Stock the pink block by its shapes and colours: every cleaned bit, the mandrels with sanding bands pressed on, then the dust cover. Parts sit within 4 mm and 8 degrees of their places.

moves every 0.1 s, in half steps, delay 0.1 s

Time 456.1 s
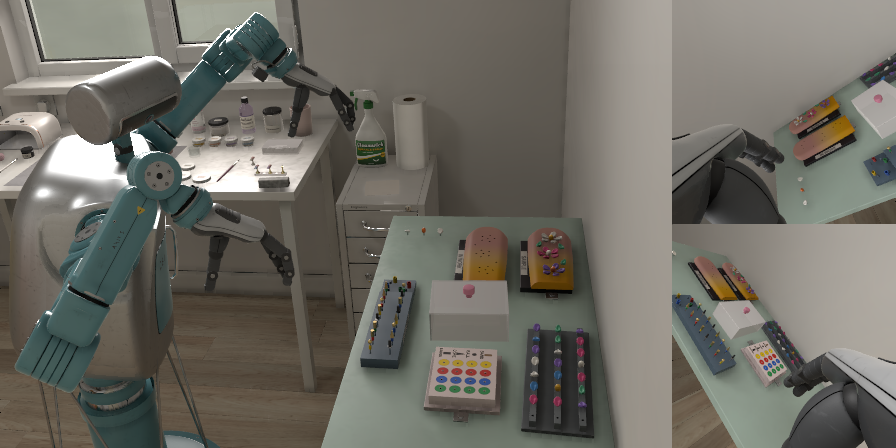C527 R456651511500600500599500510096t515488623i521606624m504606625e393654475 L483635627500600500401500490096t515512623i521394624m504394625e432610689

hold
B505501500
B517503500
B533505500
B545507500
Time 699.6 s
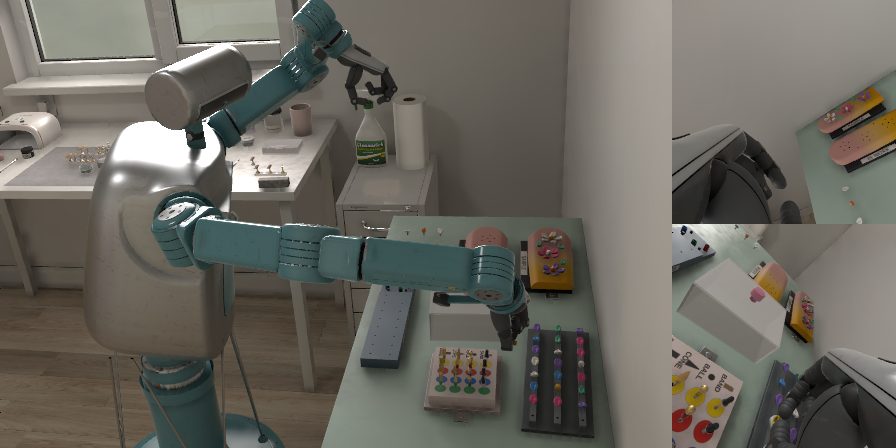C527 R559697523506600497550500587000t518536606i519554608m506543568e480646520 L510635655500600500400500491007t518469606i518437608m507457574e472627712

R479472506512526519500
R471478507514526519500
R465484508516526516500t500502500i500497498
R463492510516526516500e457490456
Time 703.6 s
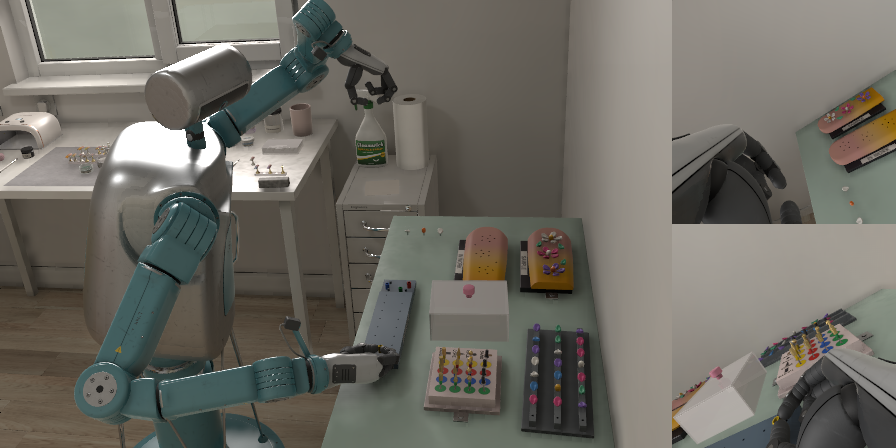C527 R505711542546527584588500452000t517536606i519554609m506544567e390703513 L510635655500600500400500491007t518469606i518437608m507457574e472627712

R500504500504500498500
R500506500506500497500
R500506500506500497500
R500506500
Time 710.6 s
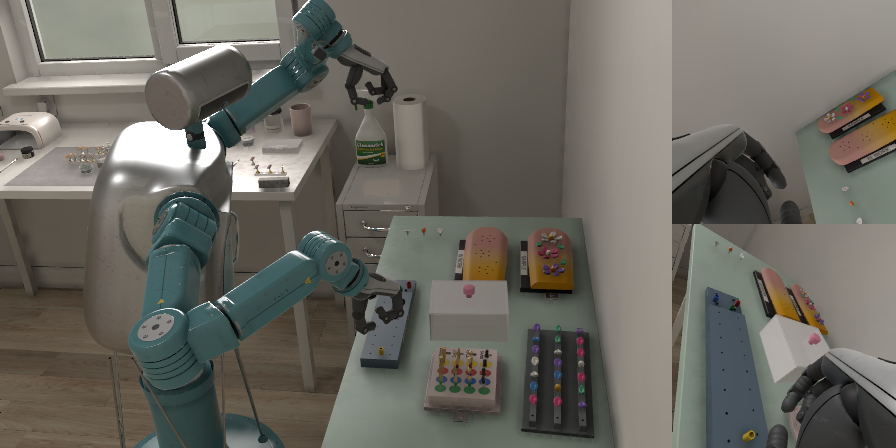C527 R505699541500600500583500555008t517531606i518563608m506544574e426666490 L510635655500600500400500491007t518469606i518437608m507457574e472627712

Rt500470518i497534516
Rt500465512i499533508
Rt499473503
Rt498486499i501510498
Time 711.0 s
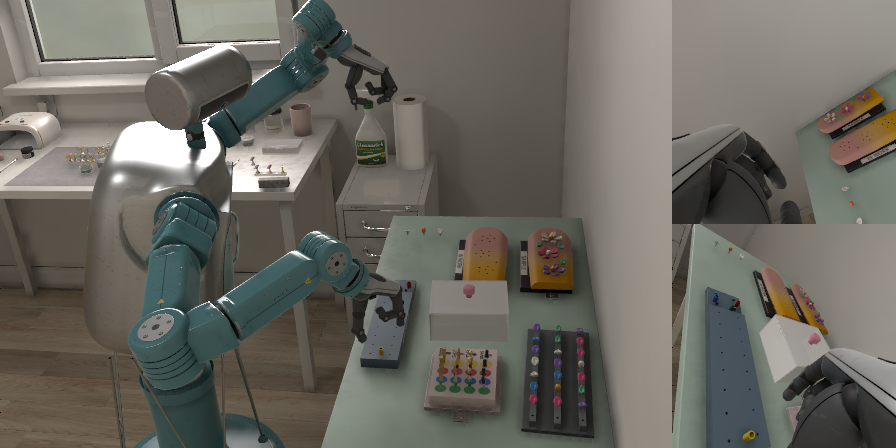C527 R505699541500600500583500555051t518504625i514596626m506544574e426666490 L510635655500600500400500491007t518469606i518437608m507457574e472627712

Rt498493498
hold
Rt499503501i500496501
R500502500t499510501i500488501
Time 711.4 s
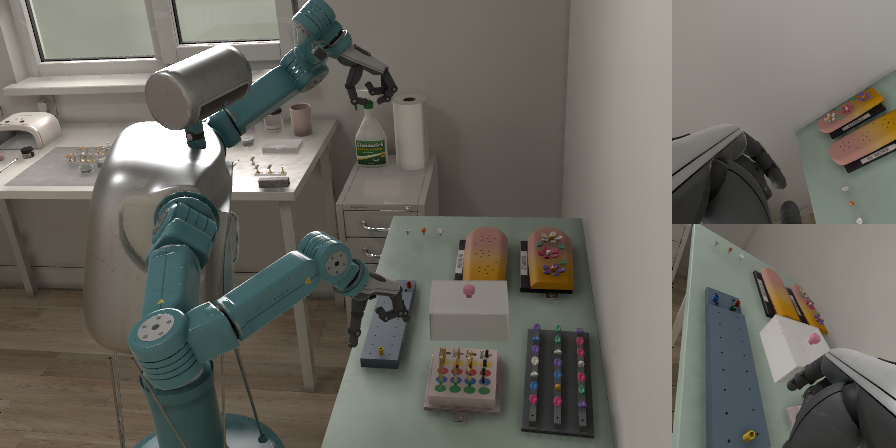C527 R505699541500600500583500555071t516489623i515605624m506544574e426666490 L510635655500600500400500491007t518469606i518437608m507457574e472627712

R500504500t500516501i500484501
R500508500502500498500t500513500i500486500
R500510502t500510499i500487500
R498510502502500498500t500511500i500487500
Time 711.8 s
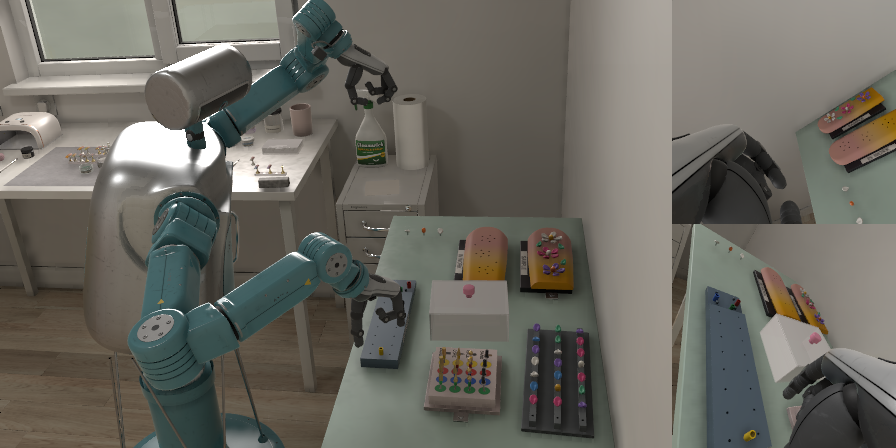C527 R505700541501600501583499555049t516503625i515589625m506544574e425667490 L510635655500600500400500491007t518469606i518437608m507457574e472627712

R498510500t500514500i500487500
R498510500502500498500t500513500i500488500
R500508502t500510500i500489500e490500497
R500508502502500498500t500509500i500489500
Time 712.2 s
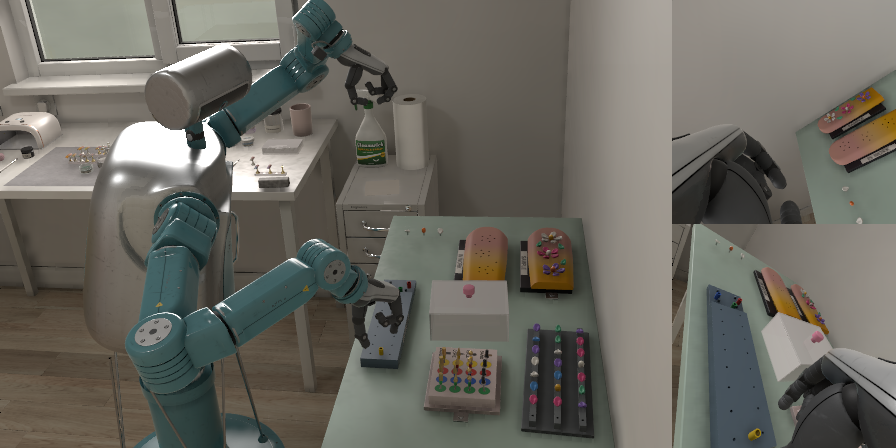C527 R505703541502600502583497555027t515517624i515574625m506544574e424668490 L510635655500600500400500491007t518469606i518437608m507457574e472627712

R498510502502500498500t500509500i500490500
R498510500t500510500i500496500
R498510500500500498500t500501500
R500508500500500498500t500503499i500495499m500500499
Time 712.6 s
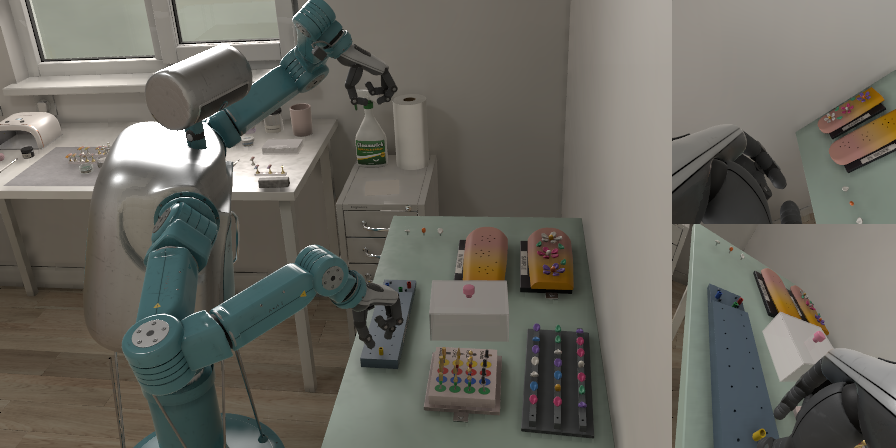C527 R505704542504600503583495555011t515527624i516563625m506544574e423669490 L510635655500600500400500491007t518469606i518437608m507457574e472627712

R500506500502500498500t500502500i500498500m500500501
Rt500502500m500499500
Rt500499500m500500501
Rt499500500
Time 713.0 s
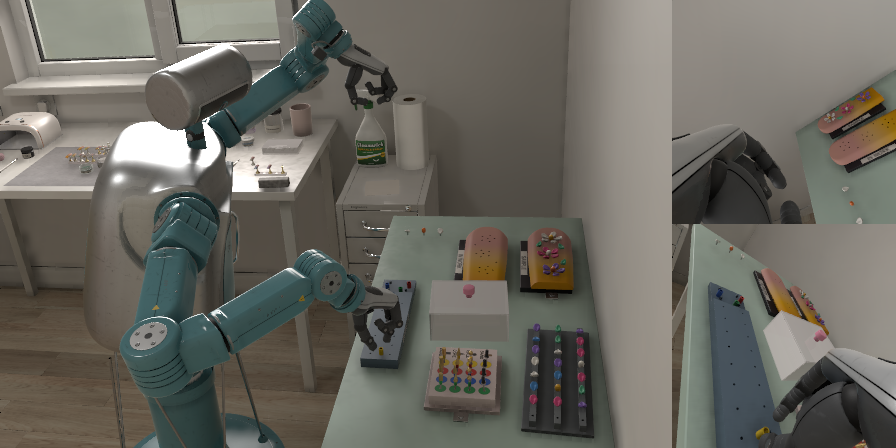C527 R505706542505600504583494555008t515529624i516561625m506544575e422670490 L510635655500600500400500491007t518469606i518437608m507457574e472627712

Rt500504499i500497499m500500499
Rt500503500i500501500m499500500
R500506500i500498500m500500499
R500514502t500502500i500497500m500500497
R500518500t500499500i500501500m500500499
R500518500t500500501i500500501m500500501
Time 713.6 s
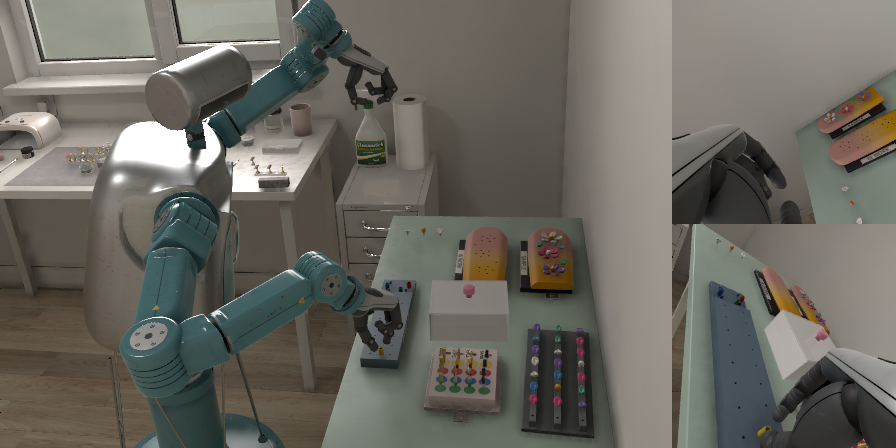C527 R505707542505600503583494555004t515532624i516559625m506544573e421670490 L510635655500600500400500491007t518469606i518437608m507457574e472627712

R500514500t499503501i500497501
R500508500t500504500
Rt500506500i501493500
R500502500t500507499i501494499
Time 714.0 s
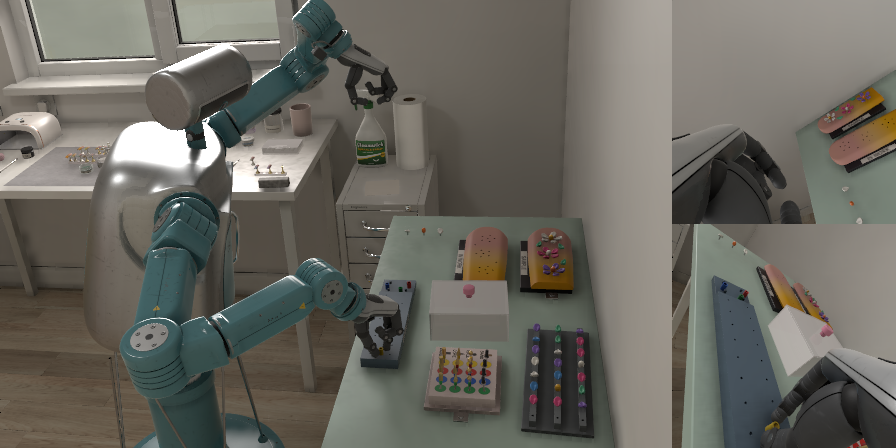C527 R505710542505600503583494555001t515534625i516557626m506544574e421670490 L510635655500600500400500491007t518469606i518437608m507457574e472627712

Rt500503499i501495498
Rm500500499
Rm500500498
R500498500i500498499
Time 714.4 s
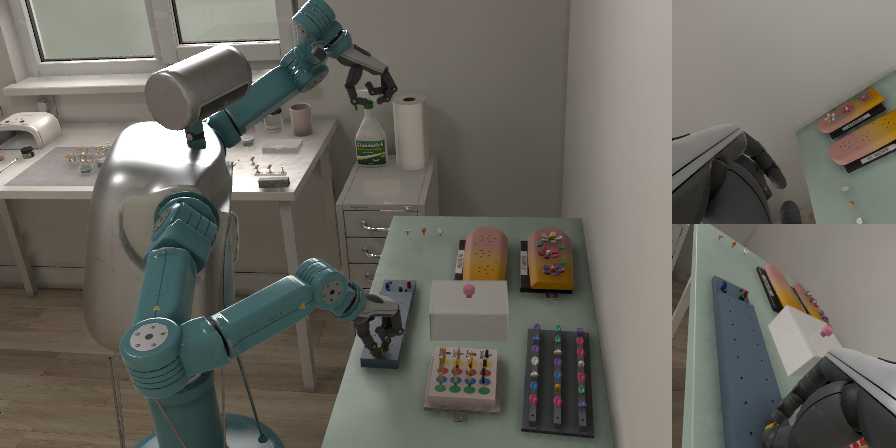C527 R505710542505600503583494555000t515535625i516555626m506544574e421670490 L510635655500600500400500491007t518469606i518437608m507457574e472627712

R500494500
R500484500
R500478500
R500476500
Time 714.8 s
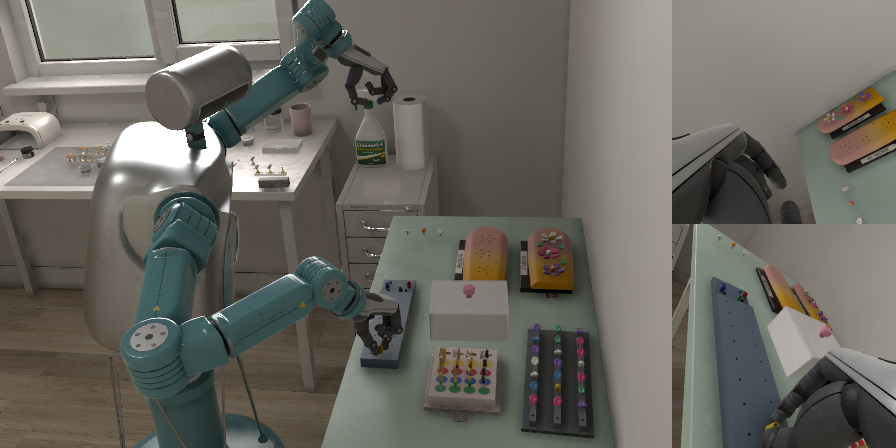C527 R505708542505600504583494555000t515535624i516555626m506544572e421670490 L510635655500600500400500491007t518469606i518437608m507457574e472627712

R500476500
R500482500
hold
hold
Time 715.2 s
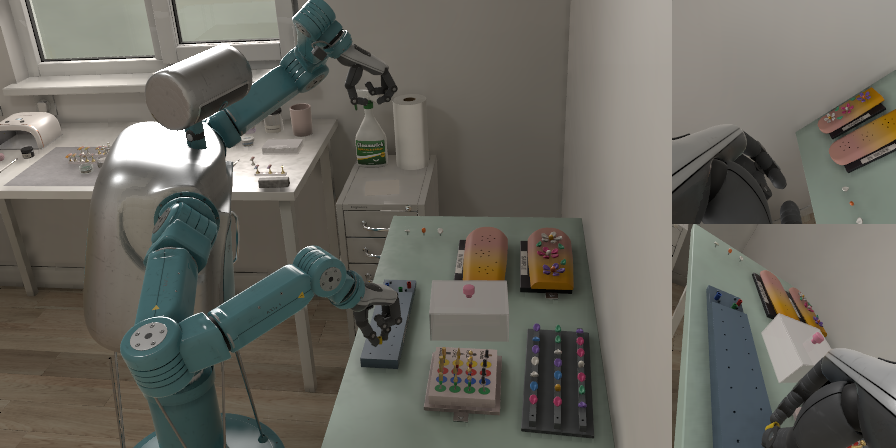C527 R505704542505600504583494555000t515535624i516555626m506544572e422670490 L510635655500600500400500491007t518469606i518437608m507457574e472627712

R500512500
R500524500
R500528500
R500522500
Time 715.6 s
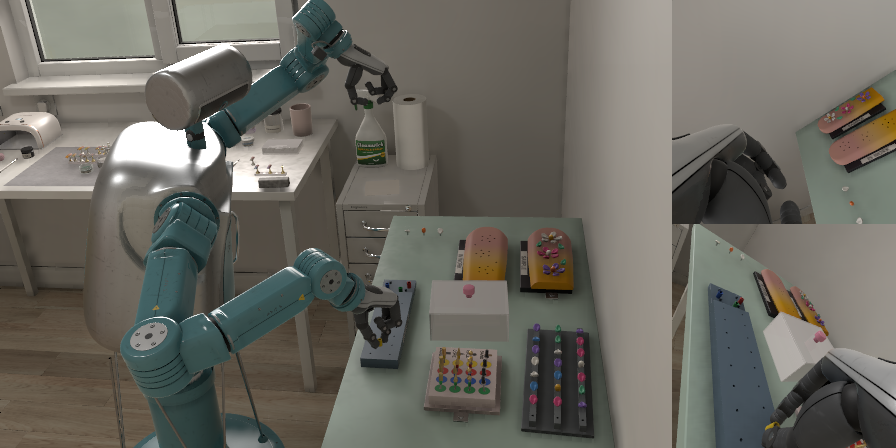C527 R505707542505600503583494555000t515535624i516555626m506544572e421670490 L510635655500600500400500491007t518469606i518437608m507457574e472627712

R500516500
R500510500
hold
hold
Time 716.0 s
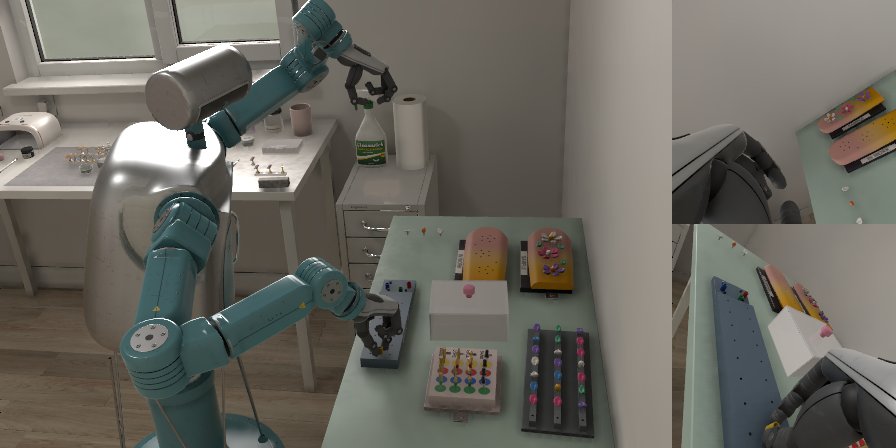C527 R505710542505600503583494555000t515535624i516555626m506544572e421671490 L510635655500600500400500491007t518469606i518437608m507457574e472627712

hold
Rt501502500i500499500
Rt499500500i500499500
Rt500499500i500501500
Rt500498500i500502500
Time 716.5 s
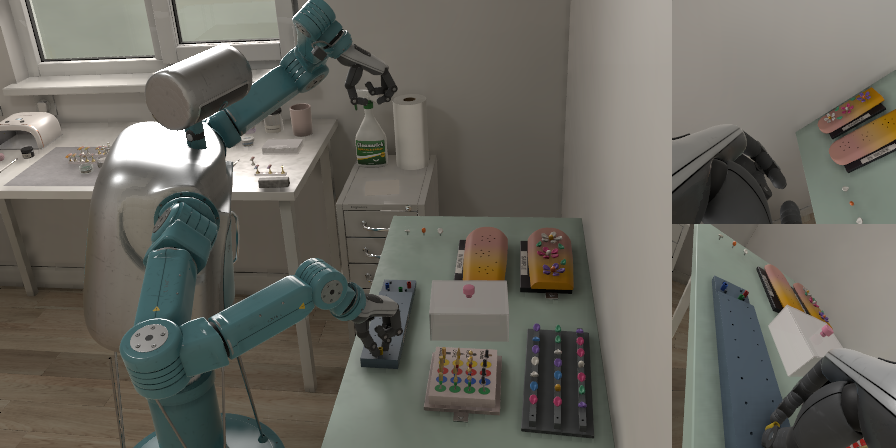C527 R505710542505600504583494555000t515535625i516556626m506544572e421671490 L510635655500600500400500491007t518469606i518437608m507457574e472627712

Rt501497500i500503500
Rt500497500i499503500
Rt500498500i499504500m500500501
hold
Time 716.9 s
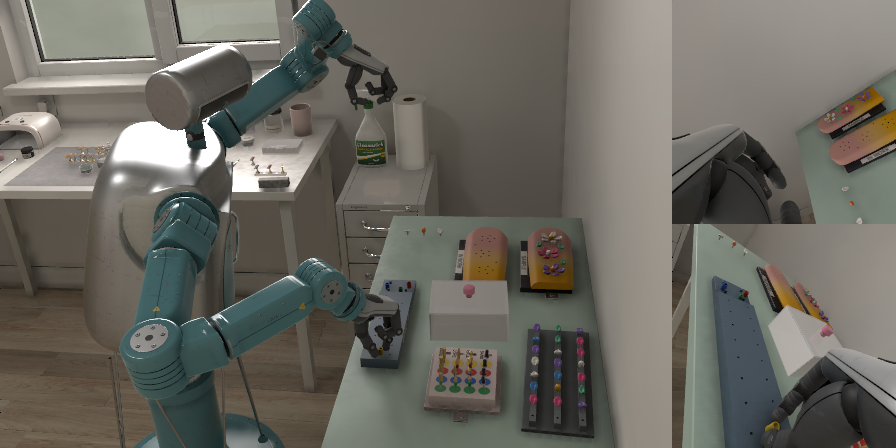C527 R505710542505600504583494555003t515532625i516558626m506544572e421671490 L510635655500600500400500491007t518469606i518437608m507457574e472627712

hold
hold
hold
R502500498
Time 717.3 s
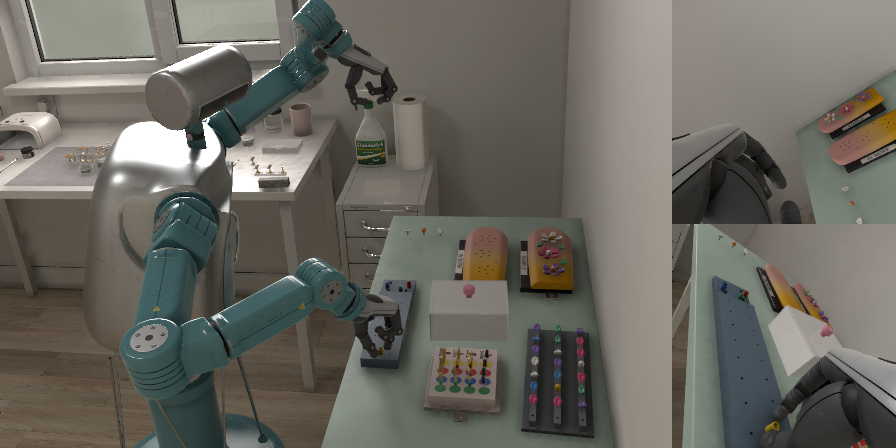C527 R505710542505600504583494555006t515531625i515561626m506544573e421671490 L510635655500600500400500491007t518469606i518437608m507457574e472627712

Rt501507500i501494500m500500501
hold
Ri501493500
Rt500504500i501494500
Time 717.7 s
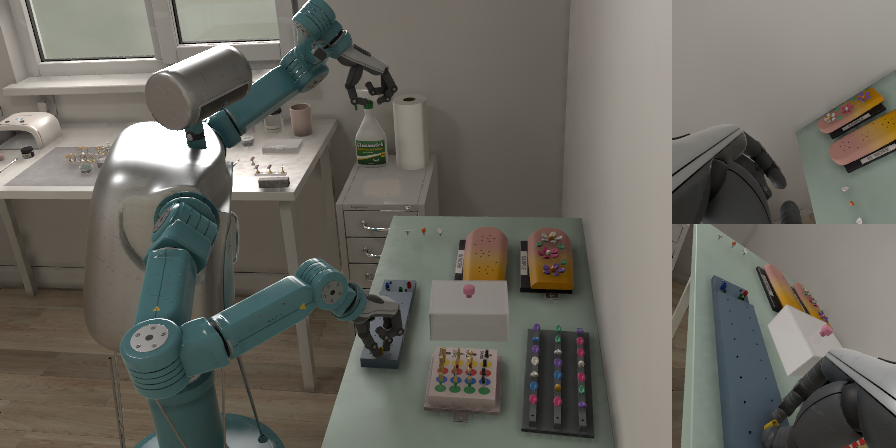C527 R505710542505600504583494555000t515536625i516557626m506544574e421671490 L510635655500600500400500491007t518469606i518437608m507457574e472627712

Rt500503499i501496499m500500499
Ri500496498m500500498
Ri500498498
Rm500500498
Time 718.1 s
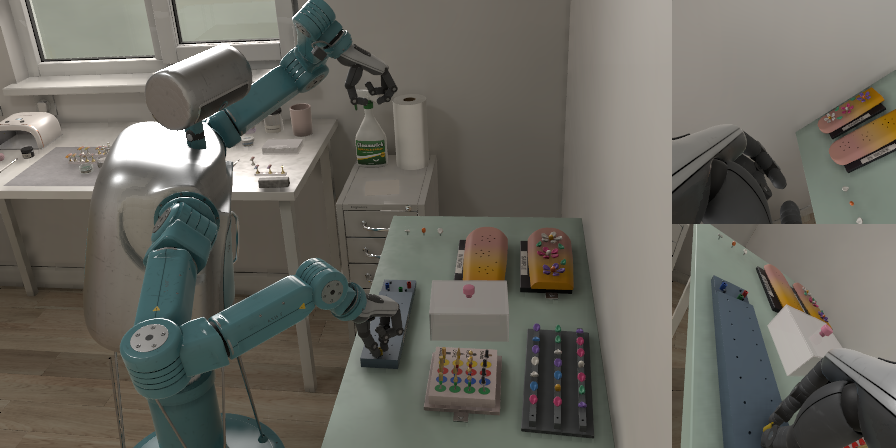C527 R505710542505600504583494555000t515534625i516553626m506544572e421671490 L510635655500600500400500491007t518469606i518437608m507457574e472627712

hold
R500498500
R500494500
R500478500
R500458500
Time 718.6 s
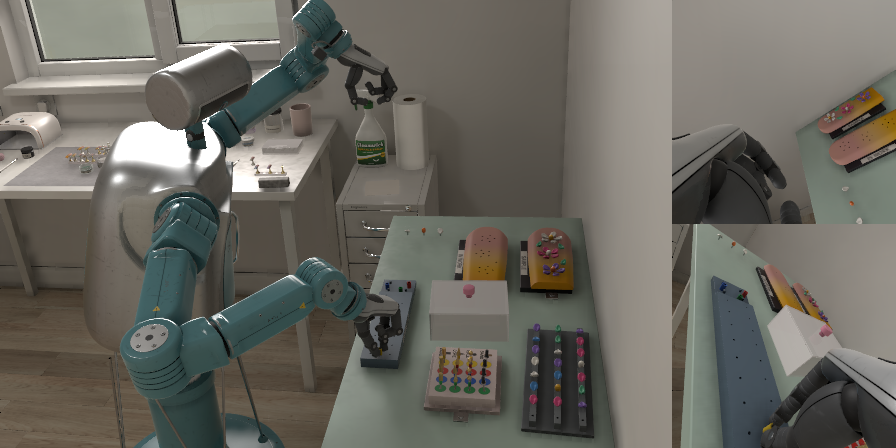C527 R505709542505600504583494555000t515534625i516553626m506544571e421671490 L510635655500600500400500491007t518469606i518437608m507457574e472627712

R512444495
R533440488
R556454480
R575478472t501505498i500501499
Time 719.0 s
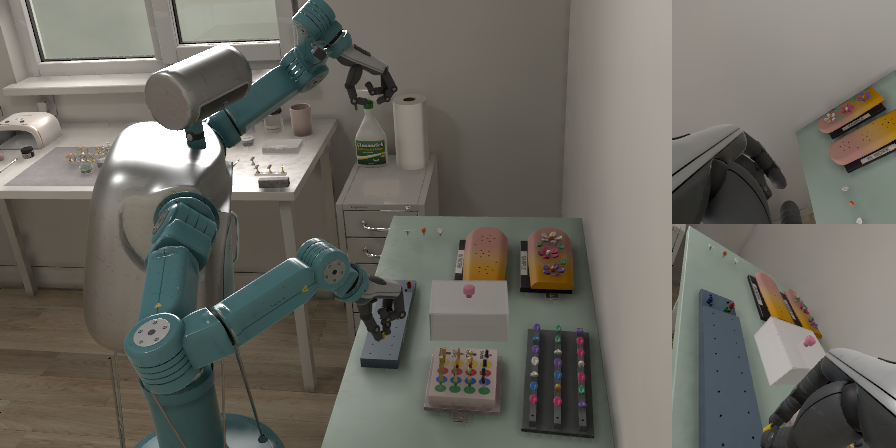C527 R509697540505600504583494555000t515534625i516553626m506544571e428664490 L510635655500600500400500491007t518469606i518437608m507457574e472627712

R587496467i500501499
R589500464i500501499
R589500464i500501499
R589500464e569450525
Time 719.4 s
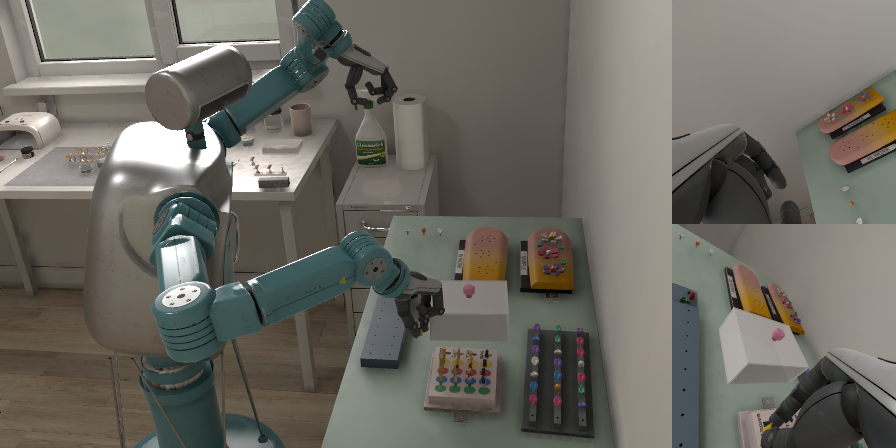C527 R525696534504600504583494555000t515534625i516553626m506544571e438654491 L510635655500600500400500491007t518469606i518437608m507457574e472627712

R587502467e571464529
R581502469
R566504475
R544510481
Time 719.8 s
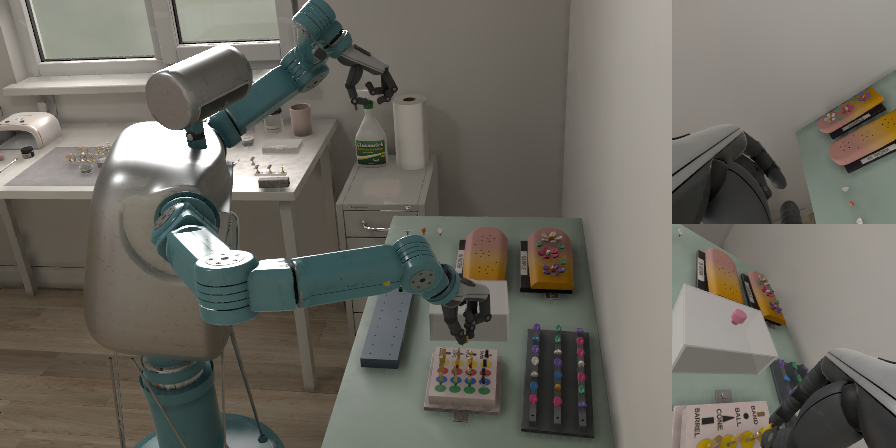C527 R544696527504600504583494555000t515534625i516553626m506544571e453645498 L510635655500600500400500491007t518469606i518437608m507457574e472627712

R525512489
R512508495
hold
R500502500
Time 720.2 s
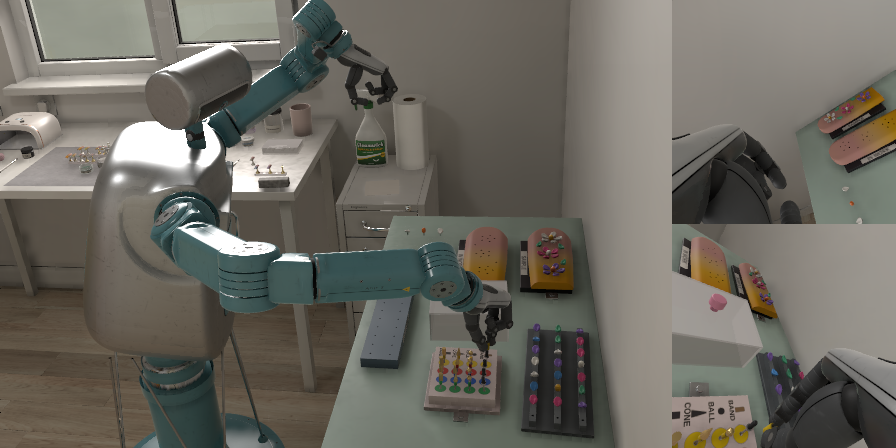C527 R550698524505600504583494555000t515534625i516553626m506544571e459645501 L510635655500600500400500491007t518469606i518437608m507457574e472627713

hold
hold
hold
R500500502
R501502506
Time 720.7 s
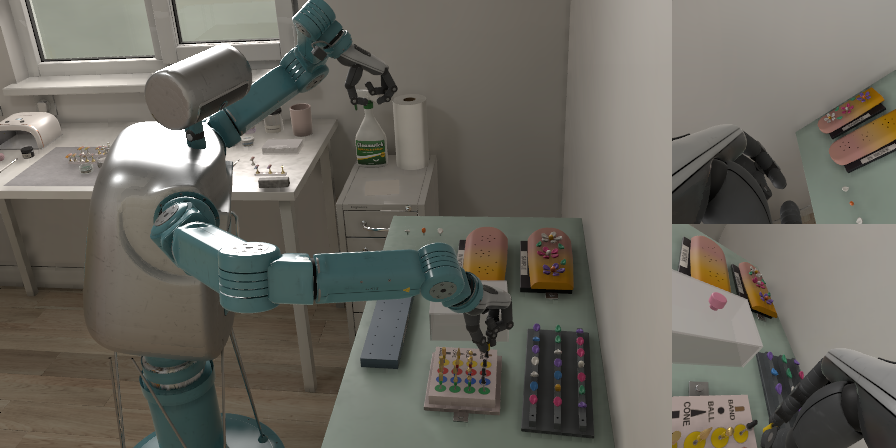C527 R550698524505600504583494555000t515534625i516553626m506544571e459645501 L510635655500600500400500491007t518469606i518437608m507457574e472627713

R501504510
R501504512
R501504512
R499506510
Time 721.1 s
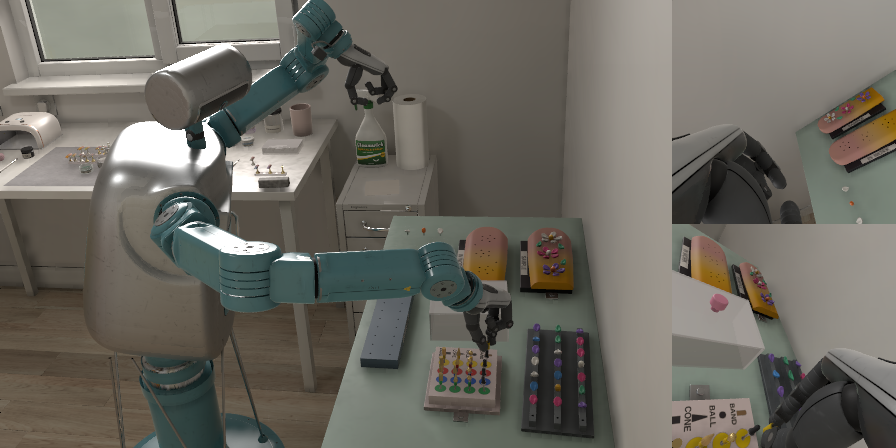C527 R551699526505600503583494555000t515534625i516553626m506544571e459644501 L510635655500600500400500491007t518469606i518437608m507457574e472627712

R497508506
R498508502
R502506502
R502506502
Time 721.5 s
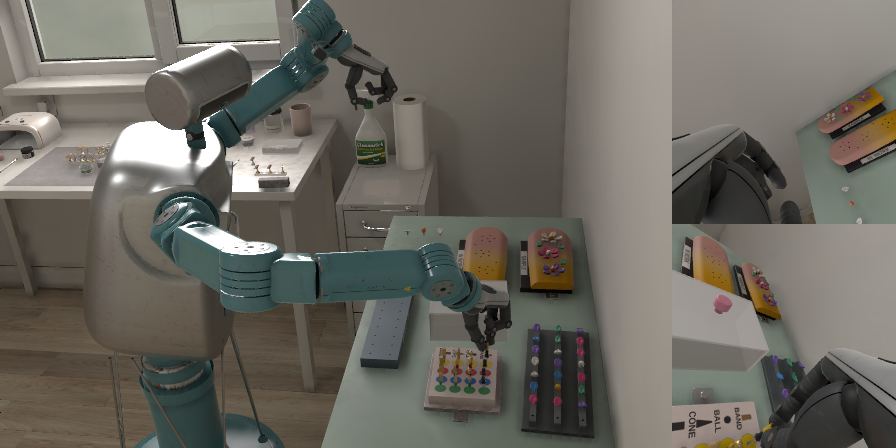C527 R550700527505600504583494555000t515534625i516553626m506544571e459645502 L510635655500600500400500491007t518469606i518437608m507457574e472627712

R502506500
R500506500
R500506500
hold
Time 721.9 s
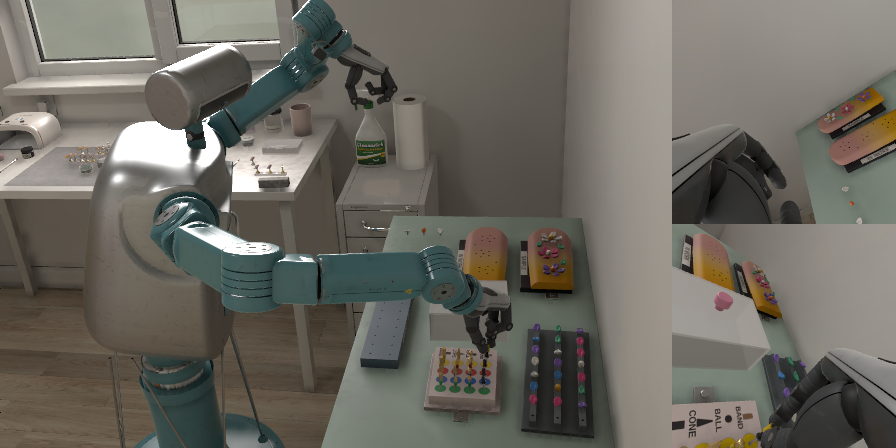C527 R551701528505600504583494555000t515534625i516553626m506544571e460645502 L510635655500600500400500491007t518469606i518437608m507457574e472627712

hold
hold
hold
hold
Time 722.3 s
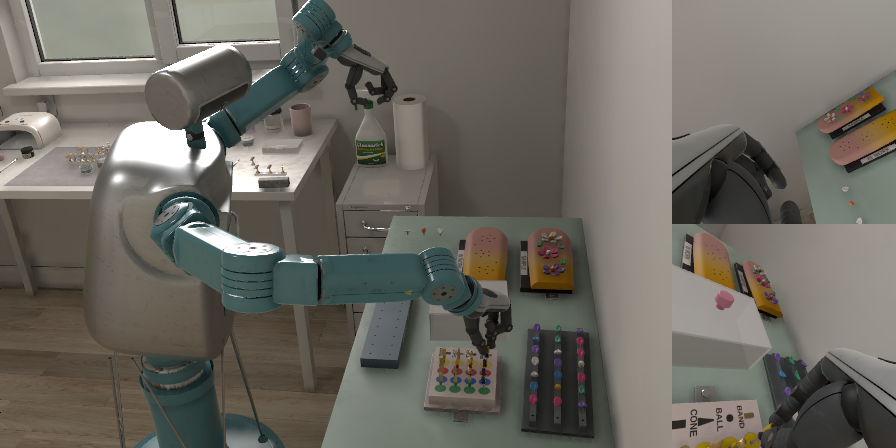C527 R551702528505600504583494555000t515534625i516553626m506544571e460645502 L510635655500600500400500491007t518469606i518437608m507457574e472627712

hold
R500498500
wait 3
R500504500
R500508500t501504500
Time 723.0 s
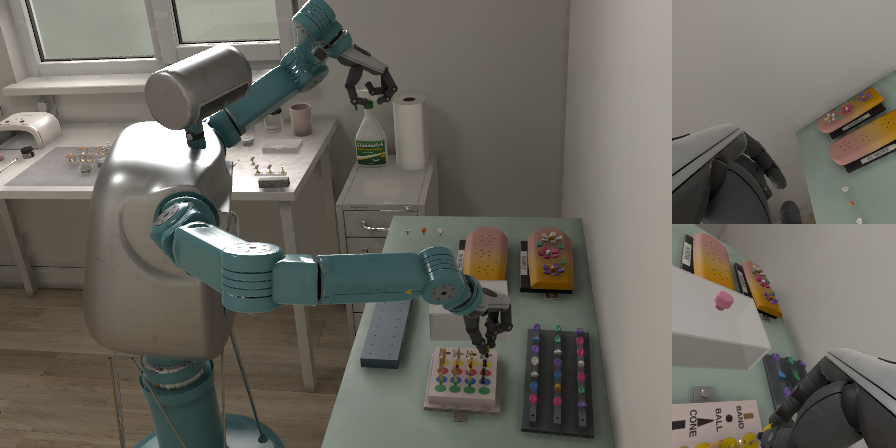C527 R551702527505600504583494555000t515534625i516553626m506544571e460645502 L510635655500600500400500491007t518469606i518437608m507457574e472627712

R498510500t500501500
Rt500499500
R500502500i500502500
Rt500499499i499504501
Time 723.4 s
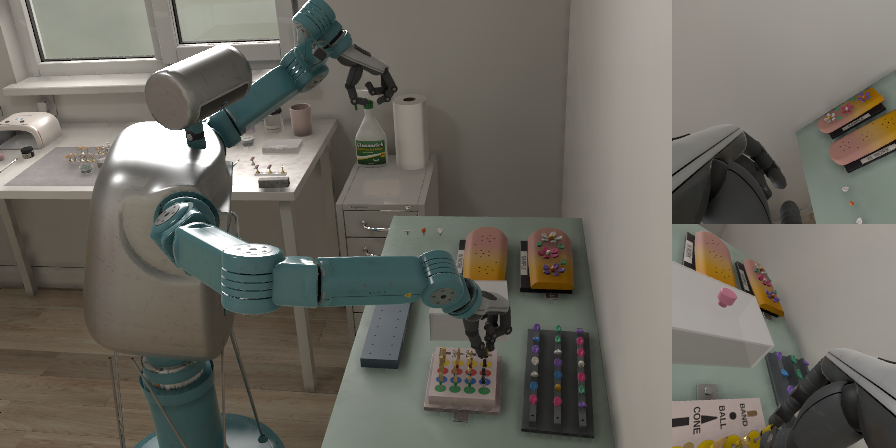C527 R550703527505600504583494555001t515532625i517552626m506544571e460646501 L510635655500600500400500491007t518469606i518437608m507457574e472627712

Rt500499499i499505501
Rt500496499i498512501
Ri499511500m500500502
Rt501498500i499508499
